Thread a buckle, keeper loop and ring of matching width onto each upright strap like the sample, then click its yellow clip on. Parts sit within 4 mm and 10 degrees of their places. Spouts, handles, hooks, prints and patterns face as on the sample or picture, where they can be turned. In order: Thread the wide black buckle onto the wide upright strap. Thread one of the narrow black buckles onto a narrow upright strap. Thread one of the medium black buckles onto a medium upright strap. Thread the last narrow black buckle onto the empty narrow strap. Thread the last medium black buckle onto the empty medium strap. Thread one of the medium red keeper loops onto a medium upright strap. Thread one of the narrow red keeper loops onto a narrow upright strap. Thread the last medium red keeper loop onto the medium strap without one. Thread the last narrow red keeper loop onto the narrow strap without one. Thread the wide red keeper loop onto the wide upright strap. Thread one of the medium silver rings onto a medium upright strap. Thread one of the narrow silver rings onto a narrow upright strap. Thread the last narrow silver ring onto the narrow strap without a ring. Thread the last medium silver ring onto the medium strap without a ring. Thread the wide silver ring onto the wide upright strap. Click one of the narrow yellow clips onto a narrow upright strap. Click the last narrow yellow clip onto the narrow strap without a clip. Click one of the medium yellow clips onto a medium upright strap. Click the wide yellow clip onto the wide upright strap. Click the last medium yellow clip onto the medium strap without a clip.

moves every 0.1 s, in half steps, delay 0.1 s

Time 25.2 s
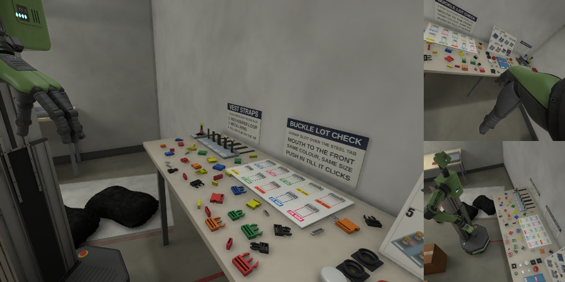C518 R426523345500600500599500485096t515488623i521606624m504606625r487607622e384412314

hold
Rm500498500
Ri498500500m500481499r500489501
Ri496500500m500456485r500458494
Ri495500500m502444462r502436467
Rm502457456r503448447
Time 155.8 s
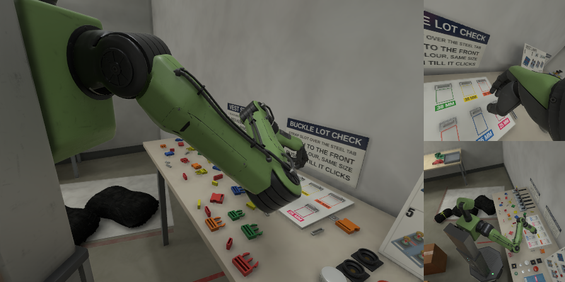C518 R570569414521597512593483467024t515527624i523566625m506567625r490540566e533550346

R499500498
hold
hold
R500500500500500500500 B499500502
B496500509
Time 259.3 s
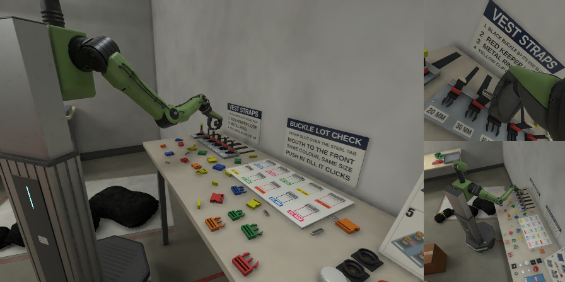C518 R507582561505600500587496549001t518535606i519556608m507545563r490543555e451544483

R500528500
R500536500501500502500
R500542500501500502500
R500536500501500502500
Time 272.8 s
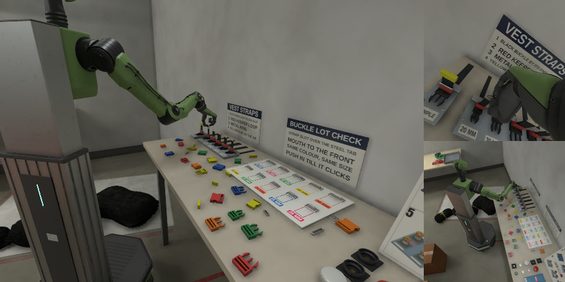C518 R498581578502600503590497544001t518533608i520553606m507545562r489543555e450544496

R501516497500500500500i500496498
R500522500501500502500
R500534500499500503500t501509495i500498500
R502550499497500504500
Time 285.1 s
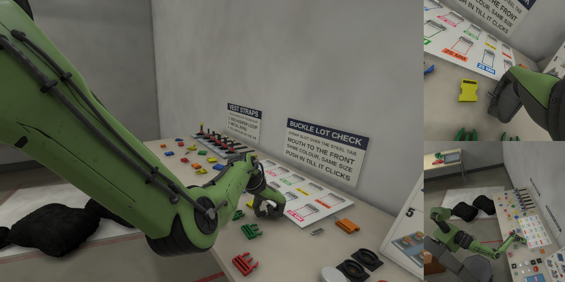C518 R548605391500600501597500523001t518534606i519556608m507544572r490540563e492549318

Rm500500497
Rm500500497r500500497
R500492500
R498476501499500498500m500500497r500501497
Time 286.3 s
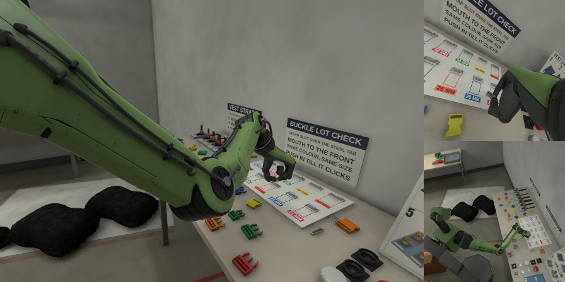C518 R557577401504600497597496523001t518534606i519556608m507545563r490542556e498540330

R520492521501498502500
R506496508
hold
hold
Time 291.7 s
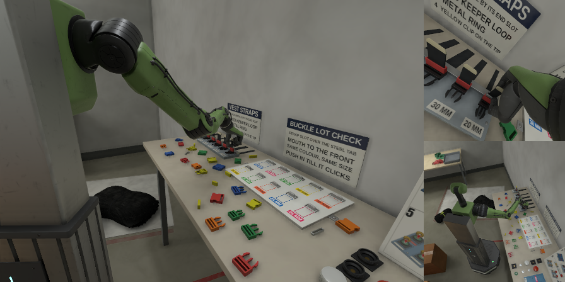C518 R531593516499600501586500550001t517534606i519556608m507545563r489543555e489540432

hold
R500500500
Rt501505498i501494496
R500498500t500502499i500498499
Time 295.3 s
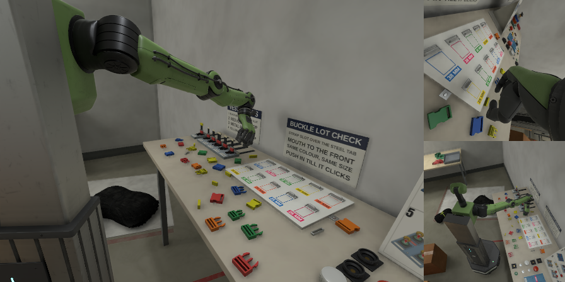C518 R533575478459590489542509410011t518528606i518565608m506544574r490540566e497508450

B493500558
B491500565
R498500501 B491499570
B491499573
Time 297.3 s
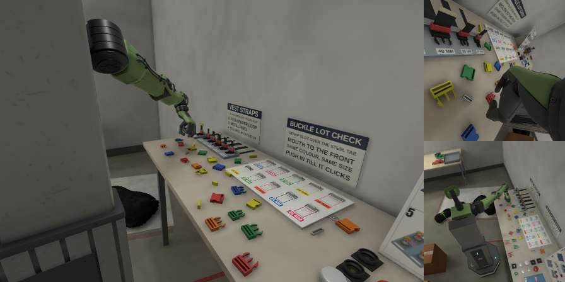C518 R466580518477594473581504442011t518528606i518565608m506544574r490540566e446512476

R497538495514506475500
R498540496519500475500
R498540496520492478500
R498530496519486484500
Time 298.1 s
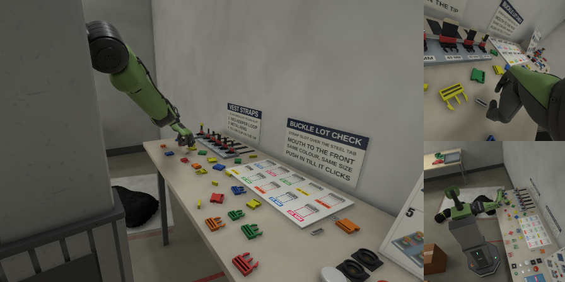C518 R467594518503600497587496450011t518528606i518565608m506544574r490540566e451536460

R500528500503500501500
R500516500
hold
hold
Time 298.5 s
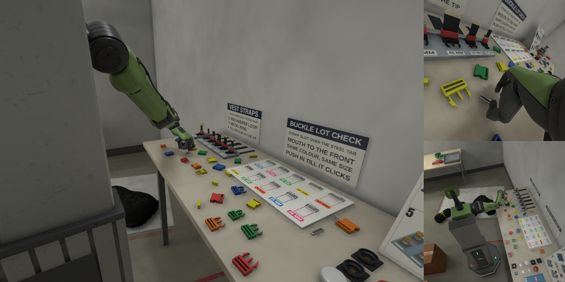C518 R467599518502600499587497450011t518528606i518565608m506544574r490540566e451538458

hold
R500500500
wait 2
R496508500501500502500
R494518501
R496522500503502501500
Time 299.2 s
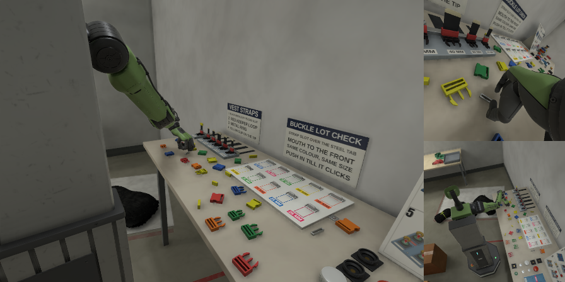C518 R466600518502600499587498450011t518528606i518565608m506544574r490540566e450538459

R498522501503502501500
R500520500501500502500
R500516500
R498510501
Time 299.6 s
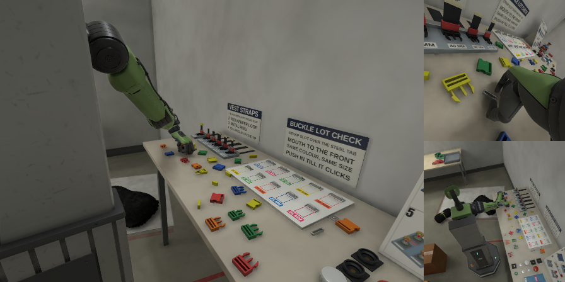C518 R466605518501600500586500450011t518528606i518565608m506544574r490540566e448538459

R497502499500500500500
R500500500
hold
Ri500501500
Rt500504500i500496500
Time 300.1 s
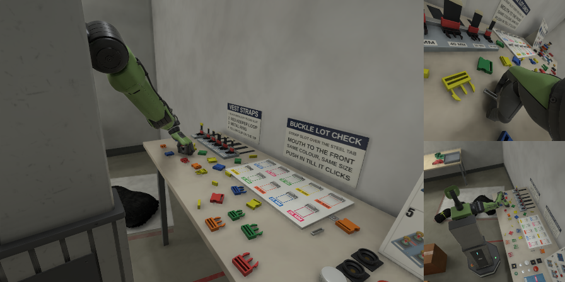C518 R466605518500600500586500450011t518528606i518565607m506544574r490540566e448538459

Rt500505500
hold
Ri501495500
Rt500502500
Ri501495500
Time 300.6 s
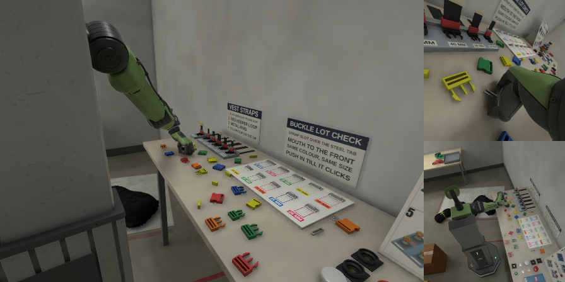C518 R466605518500600500586500450004t518533606i518561607m506543574r490540566e448538459

Rt500502500i500495500
Ri500498500
Rt500501499i500499499
Rt501504497i501497497m500500497r500500497
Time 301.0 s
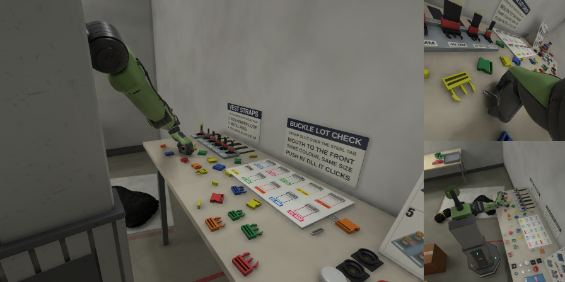C518 R466605518500600500586500450001t517534607i519557608m506543574r490540566e448538459

Rt501506497i501495497
Rm500500497r500500497
Rt500506498i501493497m500500497r500500497
Rm500500497r500500497
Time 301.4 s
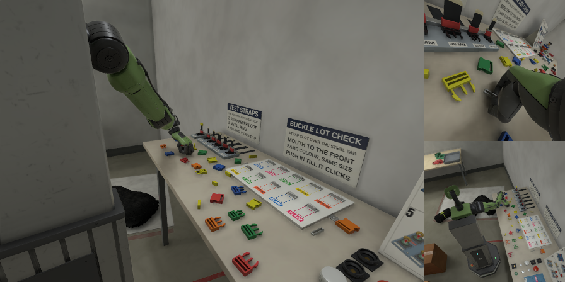C518 R466606518500600500586500450000t518535605i519557607m506544571r490540563e448538459

Rm500500497
R498498501m500500497r500501497
R498484501499500498500
R500468500m500500497r500501497
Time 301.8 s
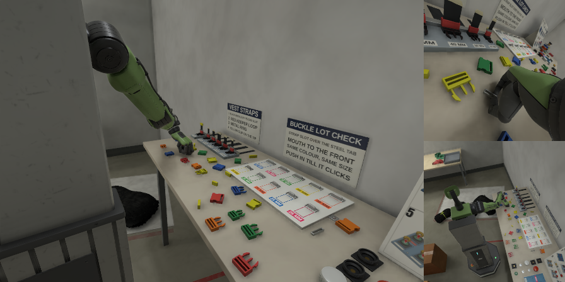C518 R466605518500600500586500450000t518535606i519556608m506544568r490540560e448538459

R501446502495498498500
R500432504489498501500m500500497r500501498
R502436513478500514500
R507442519467500528500
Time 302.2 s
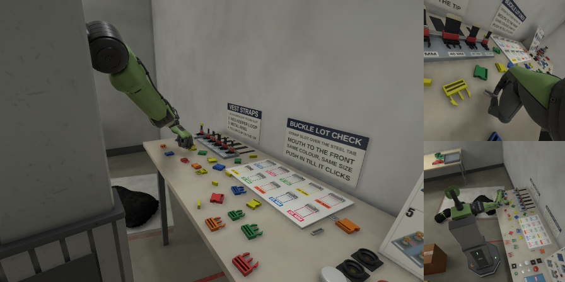C518 R466594518501600496587497451000t518535606i519556608m506544564r490541557e450536460

R514432536474486538500m500501499r500501499
R519422551490470539500
R519440560507456528500
R515466564518444513500
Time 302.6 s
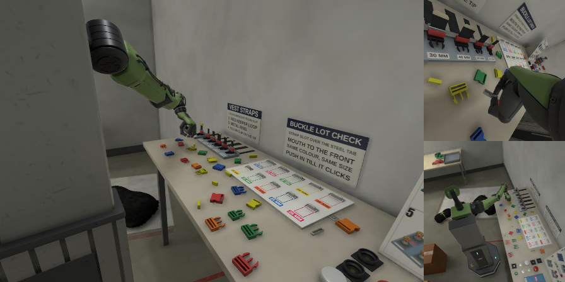C518 R468579525478595478591511460000t518535606i519556608m506544563r490543556e448517473

R506484564522440504500
R500494561521440498500
R495498556521440494500
R491498552521440492500
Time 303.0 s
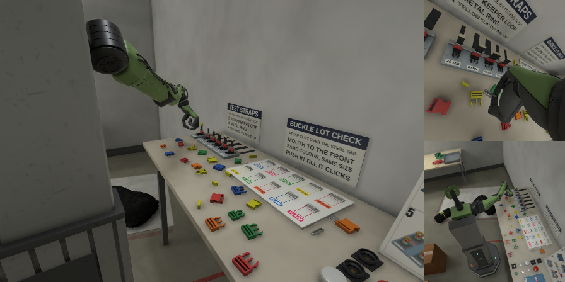C518 R470575539482597482598519505001t518535606i519556608m506545563r490543556e451518472

R484500548520438490500
R478500545519440488500
R477500539516448487500
R478502531512454489500
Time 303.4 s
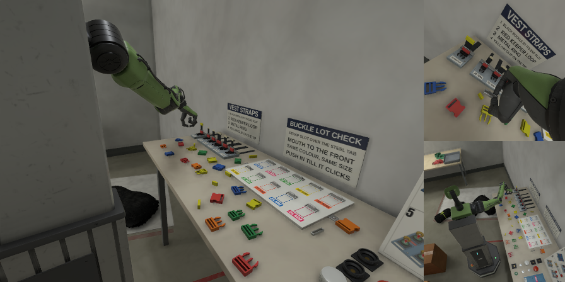C518 R467574550496600491586508551001t518535606i519556608m506545563r490543556e454525467

R482502522509466491500
R487500514508480494500
R492500506505490497500
hold
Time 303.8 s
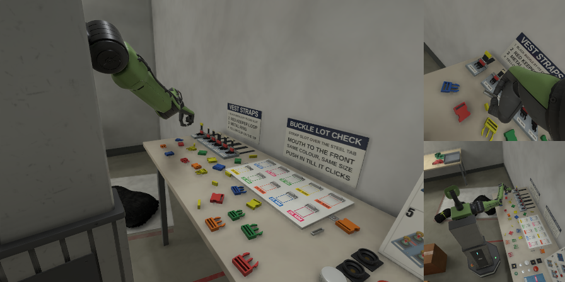C518 R464575555505600499570498572001t518535606i519556608m506545563r490543556e455529464

hold
hold
B500500496
B502500484
B504500466
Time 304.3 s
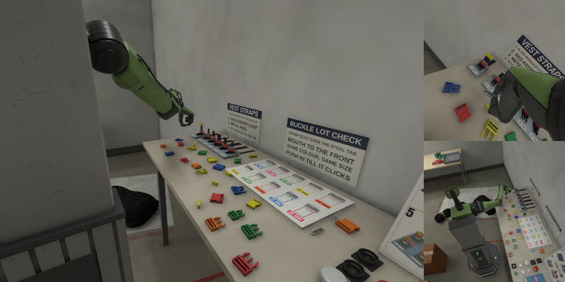C518 R464575556505600499569497573001t518535606i519556608m506545563r490543556e456529464

R504500500 B505500450
B505500440
B506500436
R500500500 B507500437
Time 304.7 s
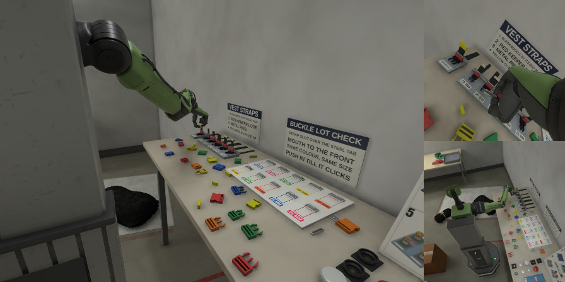C518 R490575548505600499578497562001t518535606i519556608m506545563r490543556e469529458

B506500443
B504500454
B503500469
R497498499 B502500487
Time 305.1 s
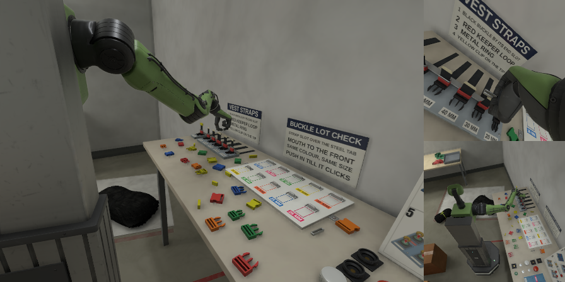C518 R520575533505600498588497548001t518535606i519556608m506545563r490543556e484529448

R494498501
hold
hold
hold
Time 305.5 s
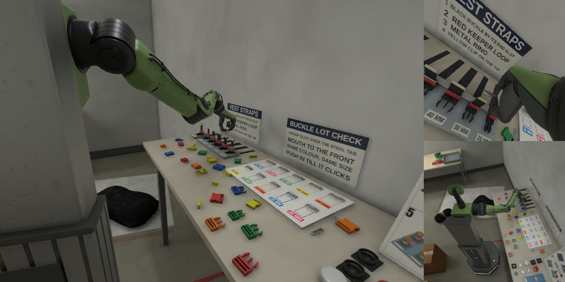C518 R523575531504600498589497546001t517535606i519556608m506545563r490543556e485529446

hold
hold
R498510501502500499500
R500520500504502500500
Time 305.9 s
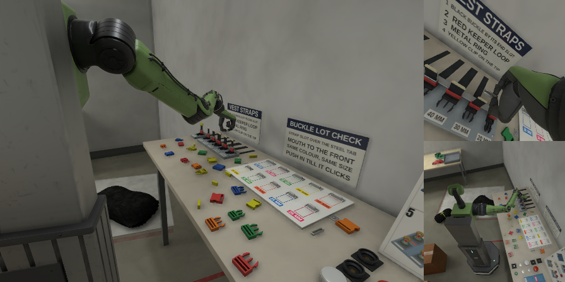C518 R523575531504600498589497546001t517535606i519556608m506545563r490543556e485529446

R499526498505502502500
R499522498
R500514500503500501500
hold
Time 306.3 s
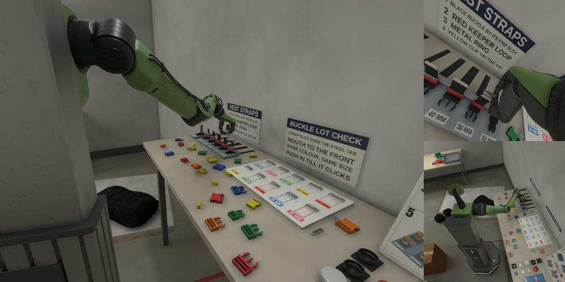C518 R523580530504600501589496545001t517535606i519556608m506545563r490543556e485531445

hold
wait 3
R499504498
R500510500
R500514500501500502500
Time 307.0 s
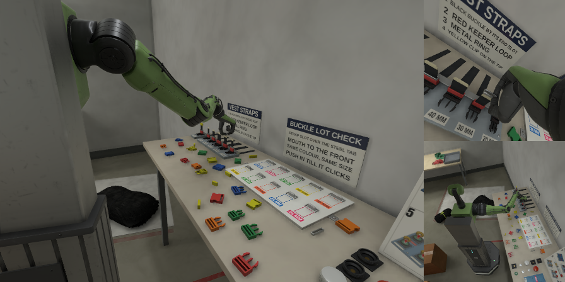C518 R523581531504600502589496545001t517535606i519556608m506545563r490543556e485531445

R498514501
R498522501501500502500
R499530498502500504500
R500536500502500504500
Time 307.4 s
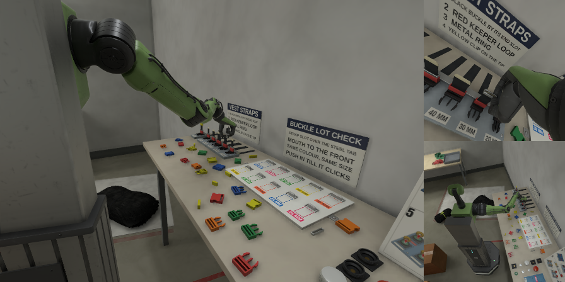C518 R523585531502600502589497545001t518535606i519556608m506545563r490543556e484532445

R500540500500500504500
R500534500500500504500
R499524498
R499512498
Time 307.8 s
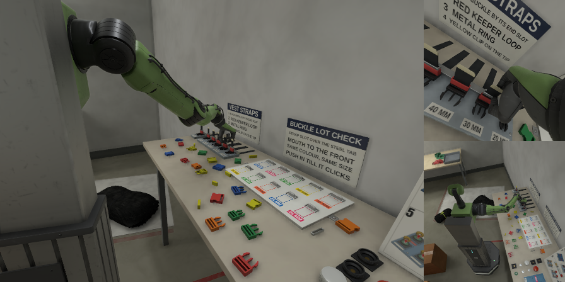C518 R523593531499600503589500545001t517535606i519556608m506545563r490543556e482532447

R500502500500500500500
R500500500
hold
Rt500504499i501494497
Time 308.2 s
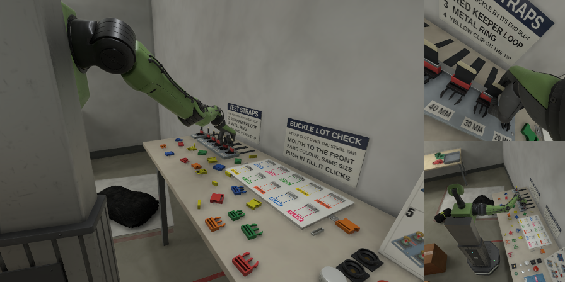C518 R523594531498600503589500545001t518535606i519556608m506545563r490543556e481532447

R500498500t500501500i500498499
Rt500499500i500501500
R500498500t500498500i500503500
R500496500t500497500i500504500
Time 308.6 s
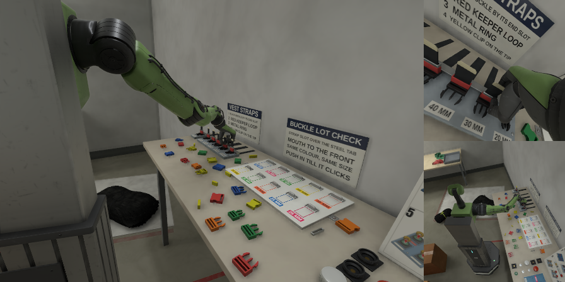C518 R523594531499600503589500545001t517534606i518557608m506545563r490543556e481532447

R500486500t500495500i499504500
R498474501499500498500i499506500m500499505r500498504
R498456501498500496500m500498507r500497506
R499444498497502495500m500499509r500498508
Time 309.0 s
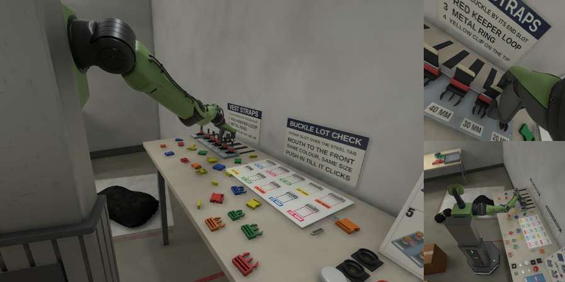C518 R523591531499600502589499545009t517529606i518562608m506544563r490542556e482532447

R501450497m500500506
R499466498496500497500m500501504r500500504
R500482500m500500503
R500494500m500500502r500500502
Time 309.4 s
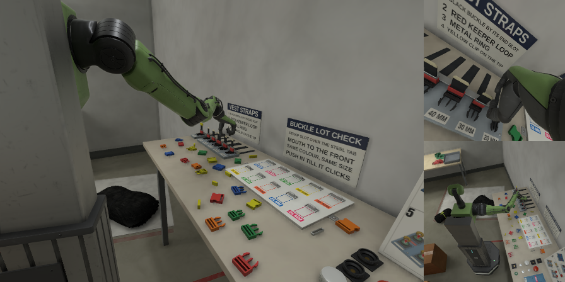C518 R523581530503600501590497544010t517529606i518565608m506543572r490540564e484531446

hold
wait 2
Rt500497505i499504506
Rt500487514i497516515
Rt500473517i496531516
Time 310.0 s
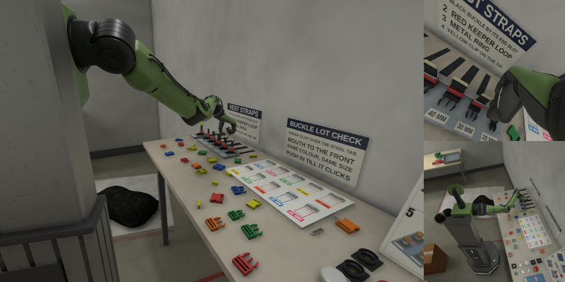C518 R523580530503600500590497544011t517528607i517566609m506543574r490540566e485531446

Rt500468513i499534509
Rt499474504
Rt498485499i502510498
Rt498492498
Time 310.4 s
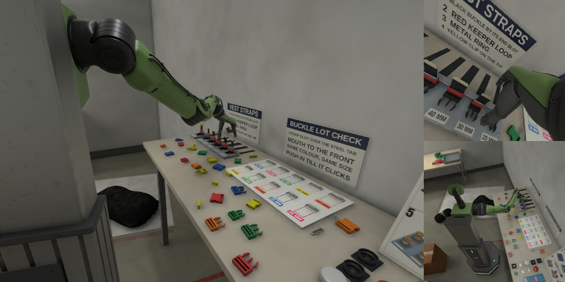C518 R523580530503600500590498544062t517496625i515603624m506543574r490540566e485531446

hold
Ri500503499
hold
R499496498t500504501i500496500
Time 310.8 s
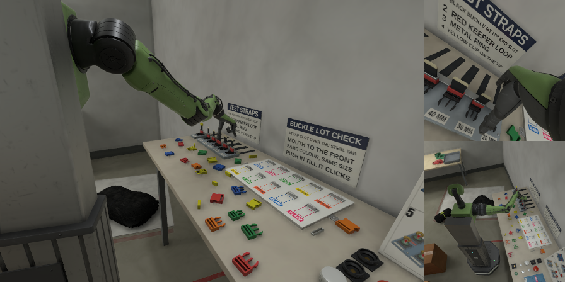C518 R523580530503600500590498544070t515488623i515602625m506543574r490540566e485531446

R500482496497502499500t500512502i500488501
R500466487490502498500t500513501i500488500
R496452462477504498500t500513500
R493446434462506499500t500510500i500493499
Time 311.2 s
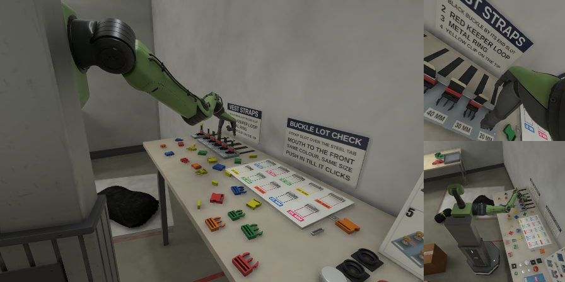C518 R523576529504600497590498543055t515498625i515591626m506543574r490540566e485530446

R490460415450506503500t499512500i499488500
R486476411447506507500t500513500i500487500
R485488427459506507500t500504500i500497500
R490494449471504506500i500498500
